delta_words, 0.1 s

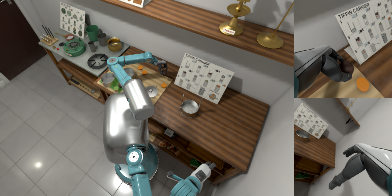R 210 878 167, 22 97 15, 78 -26 56, 96, tips 15 -12 123, 21 106 124, 4 106 125. L 97 1154 1054, 26 92 -31, -71 -4 -70, 27, tips 15 -16 124, 15 -72 126, 6 -44 73. Base. Camera 1296, -4 83 56, 100 5 0

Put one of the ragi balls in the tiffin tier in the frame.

R right 0 L right 19 near 19 cw 10 close 15t500496500i500505500m500500500
